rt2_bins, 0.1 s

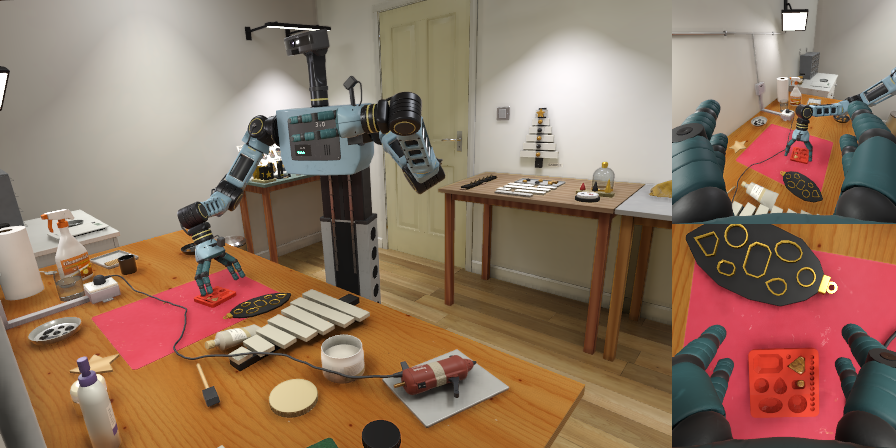R 507 -132 67, 6 40 -91, 99 -16 0, 105, tips 19 -60 131, 19 61 131, -19 61 131, -19 -60 131. L 529 228 512, 13 -99 -7, -99 -12 -3, 112, tips 19 66 131, 19 -66 131, -19 -66 131, -19 66 131. Base. Camera 1343 714 568, -84 -45 -29, -45 89 -7

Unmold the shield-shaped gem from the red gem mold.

0 128 128 122 128 128 128 16 128 128 128 128 128 128 128 128 128 128 128 128 128 128 128 128 128 128 0 128 128 128 128 128 128 128 128 128 128 128 128 128 128 128
